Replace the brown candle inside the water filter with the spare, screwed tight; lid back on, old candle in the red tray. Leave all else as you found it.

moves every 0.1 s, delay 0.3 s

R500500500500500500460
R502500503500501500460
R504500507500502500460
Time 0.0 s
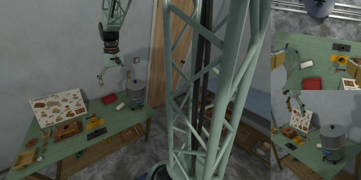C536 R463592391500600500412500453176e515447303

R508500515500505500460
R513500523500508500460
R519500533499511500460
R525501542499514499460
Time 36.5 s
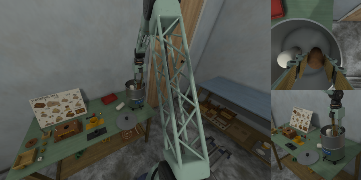C536 R507636463500600500592500539048e522481369

R500498500500458500500
R500498500500457500500
R500498500500456500500
R500497500500457500500
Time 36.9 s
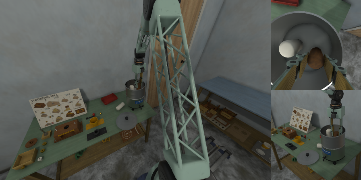C536 R507636463500600500563500578048e522481369

R500497500500457500500
R500497500500456500500
R500497499500456500500
R500497499500457500500
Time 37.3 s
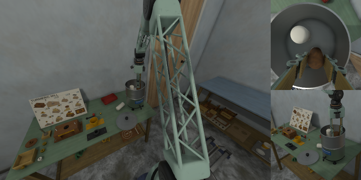C536 R507636463500600500498500600048e522481369

R500497499500457500500
R500497499500457500500
R500497499500456500500
R500497499500456500500
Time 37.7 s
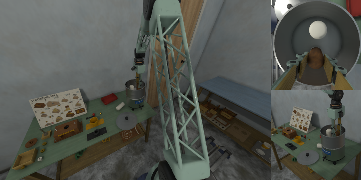C536 R507636463500600500439500580048e522481369

R500497499500457500500
R500497499500457500500
R500497499500457500500
R500497499500456500500
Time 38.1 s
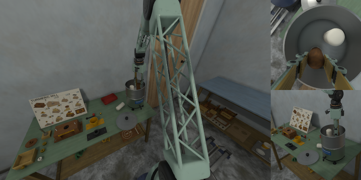C536 R507636463500600500407500536048e522481369

R500497499500456500500
R500497499500456500500
R500497499500457500500
R500497499500457500500
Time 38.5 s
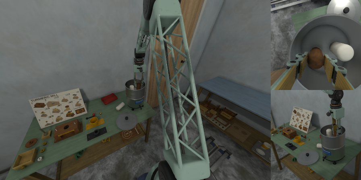C536 R507636463500600500406500467048e522481369

R500497499500457500500
R500497499500456500500
R500497499500457500500
R500497499500457500500
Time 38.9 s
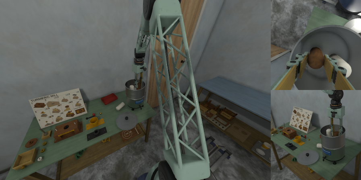C536 R507636463500600500436500423048e522481369

R500497499500457500500
R500497499500456500500
R500497500500457500500
R500497500500457500500
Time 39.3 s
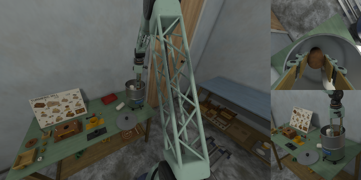C536 R507636463500600500493500400048e522481369

R500497500500457500500
R500497500500456500500
R500497500500456500500
R500497500500457500500
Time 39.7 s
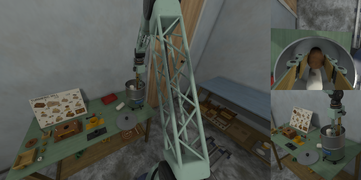C536 R507635463500600500559500419048e522481369

R500497500500457500500
R500497500500460500500
R500497500500467500500
R500497500501478500500
